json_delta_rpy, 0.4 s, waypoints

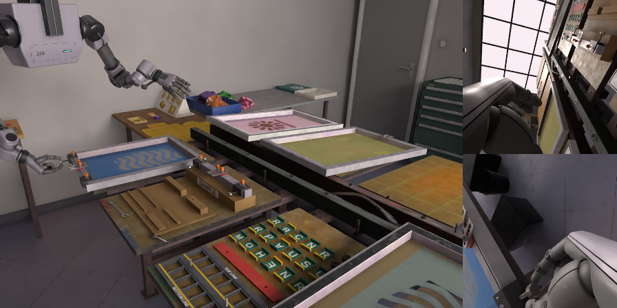R 88 -76 11, 36 93 1, 42 -15 -90, 11, tips 14 28 124, 22 63 125, 5 44 69, -11 41 62, -27 38 56. L 427 413 282, 42 53 -74, -90 36 -26, 96, tips 15 12 123, 26 -105 124, 5 -106 125, -16 -106 122, -40 -102 103. Base. Camera 1662 -883 668, -54 76 -36, 81 58 0

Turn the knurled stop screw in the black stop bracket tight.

{"right": {"position": {"x": 1.4, "y": -1.1, "z": -0.6}, "rotation": {"roll": -12.9, "pitch": -29.3, "yaw": 3.1}, "grip": 0.10, "thumb": {"thumb_x": -0.8, "thumb_y": 0.2, "thumb_z": -0.5}, "index": {"index_x": 0.0, "index_y": 0.7, "index_z": 1.0}, "middle": {"middle_x": 0.0, "middle_y": -1.1, "middle_z": 4.6}, "ring": {"ring_x": -0.1, "ring_y": -0.6, "ring_z": 3.3}, "little": {"little_x": 0.6, "little_y": -0.4, "little_z": 2.0}}, "left": {"position": {"x": -0.1, "y": 0.2, "z": 0.2}}, "base": {"forward": 0.0, "left": 0.3, "turn_left": 0.0}}
